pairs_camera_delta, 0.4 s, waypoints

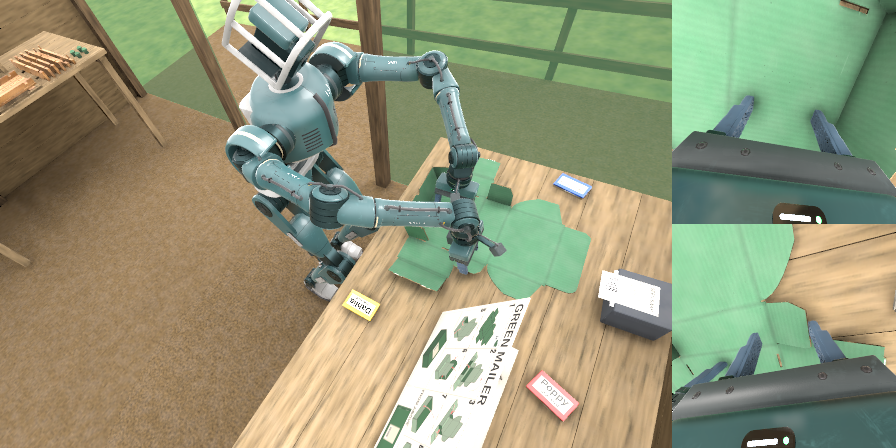R 357 92 968, 34 53 77, -49 80 -34, 66. L 356 -38 1112, 8 68 73, -84 -34 42, 80. Base. Camera 1744, -16 -57 -80

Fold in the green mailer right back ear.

R: position x=+23 y=-48 z=+3 rotation rx=+9.8 ry=+2.7 rz=-6.4 grip=-40 | L: position x=+2 y=+8 z=+14 rotation rx=+0.1 ry=-0.7 rz=+0.7 grip=+1 | base forward=+0 left=+0 turn_left=+0.0
